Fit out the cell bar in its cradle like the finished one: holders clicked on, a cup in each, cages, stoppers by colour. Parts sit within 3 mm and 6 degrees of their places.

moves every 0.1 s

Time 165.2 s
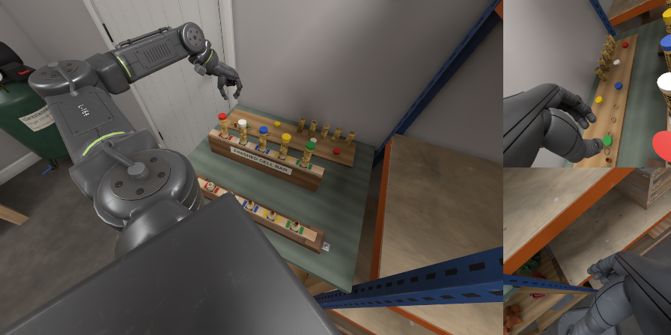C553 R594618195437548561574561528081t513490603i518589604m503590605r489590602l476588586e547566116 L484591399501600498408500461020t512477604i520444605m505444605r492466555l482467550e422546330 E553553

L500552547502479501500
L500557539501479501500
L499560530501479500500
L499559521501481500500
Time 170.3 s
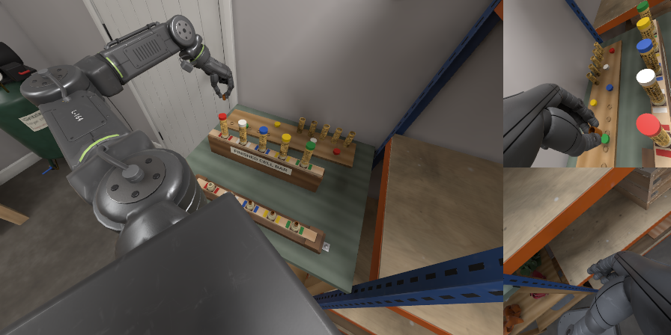C553 R594618195437548561574561528081t513490603i518589604m503590605r489590602l476588586e547566116 L478585390499600501402500479005t513471605i520453605m506454606r492465549l482466545e418547326 E553553

Re500500500 L487492433499521499500e471495464
L488499433498522499500e474487462
L488508434498522500500
L489517436498522500500e479488463
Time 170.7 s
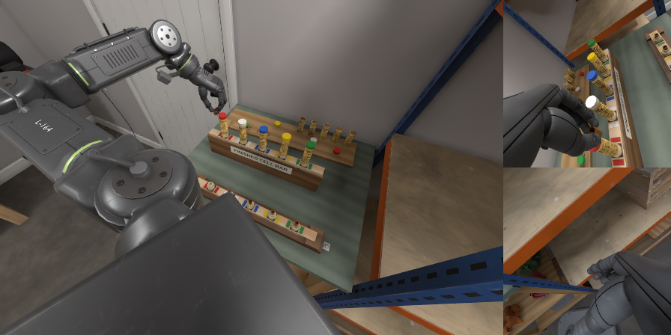C553 R594617195437548561574561528081t513490603i518589604m503590605r489590602l476588586e547566116 L474585368500600501400500504005t513471605i520453605m506454606r492465549l482466545e409544314 E553553

L489526439499521500500e483491466
L490533442499521499500e486493469
L490539445499521500500
L491542448498522500500
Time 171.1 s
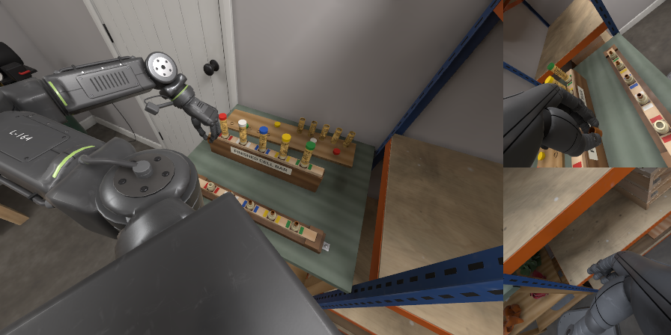C553 R594618195437548561574561528081t513490603i518589604m503590605r489590602l476588586e547566116 L470597349500600501404499528005t513471605i520453605m506454606r492465549l482466545e403543302 E553553

L491546452498522500500
L492549457499521500500
L494547467499518500500
L496543477499515500500
